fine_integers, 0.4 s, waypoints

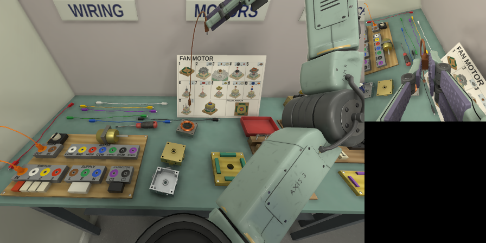R 762 -79 426, 27 73 -63, 94 -34 0, 10. Base. Camera 238 1 504, 73 2 -69, 2 -100 0
76206,-7913,42551,-20195,-14138,-9589,1005,0,0,0

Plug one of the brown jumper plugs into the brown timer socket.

76240,-7873,42568,-20243,-14180,-9533,19,-8,7741,-16
